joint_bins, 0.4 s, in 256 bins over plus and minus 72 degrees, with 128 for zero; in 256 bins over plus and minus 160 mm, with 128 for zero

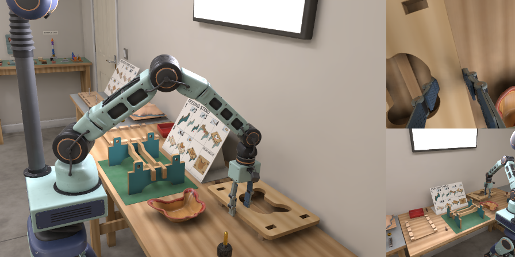R joints 26 45 11 88 -10 49 -107, 552 -182 60, -2 0 -100, -100 -9 2, 53. Torso joints 405. Base. Camera -120 -1078 768, 43 83 -35, 89 -45 4

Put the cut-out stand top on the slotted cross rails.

128 114 128 122 133 148 124 78 128 128 128 128
